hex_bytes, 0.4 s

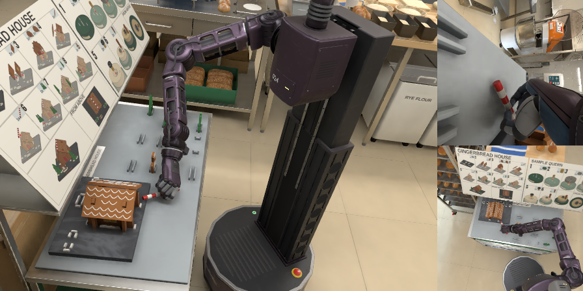R -85 832 752, -53 78 -33, 53 0 -85, 2, tips 15 27 90, 15 47 92, 5 36 55, -8 34 49, -18 34 44. Base. Camera 855, 7 63 77, 99 -11 0

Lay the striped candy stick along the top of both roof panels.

779807760800800800FE280080080080080080080180D7F67F480B7F57FD80C7F6800800800
